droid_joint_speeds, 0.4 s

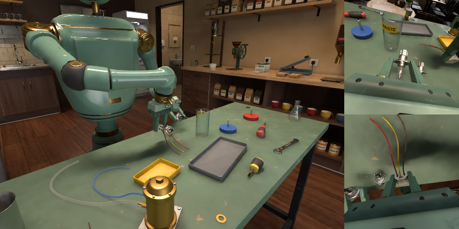R joints 72 -1 -84 70 -139 112 29, 420 50 73, -20 -1 -98, 7 -100 -1, 31. L joints -16 31 -25 133 -5 -61 -120, 384 202 65, 86 -7 -51, -9 -100 -1, 42. Torso joints 388. Base. Camera 995 -403 392, -69 64 -34, 68 74 0

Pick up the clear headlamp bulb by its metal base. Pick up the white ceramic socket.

[-0.17, 0.51, 0.59, 0.58, -0.14, 0.07, 0.99, 1.00, 0.93, 0.29, -0.31, 0.21, 1.60, -0.84, -0.58, 0.71, -0.003, 0.000, 0.000, 0.000]
